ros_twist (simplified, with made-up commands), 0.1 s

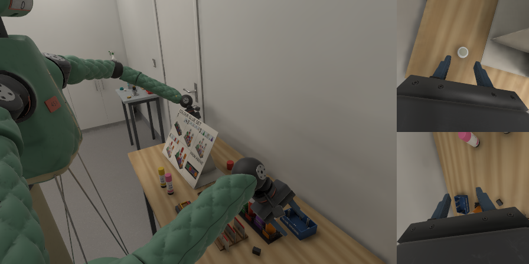R 821 -444 210, 57 -15 -81, -82 -24 -53, 60. L 722 514 69, 17 -45 -88, -93 -36 0, 54. Base. Camera 500 -892 756, 15 89 -44, 98 -20 -7

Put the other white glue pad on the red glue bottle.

right_twist: {linear: {x: 0.000, y: 0.000, z: 0.000}, angular: {x: 0.00, y: 0.00, z: 0.00}}
right_gripper: {position: 0.060}
left_twist: {linear: {x: 0.006, y: -0.011, z: -0.006}, angular: {x: 0.00, y: 0.00, z: 0.00}}
left_gripper: {position: 0.054}
cmd_vel: {linear: {x: 0.000, y: 0.000}, angular: {z: 0.00}}
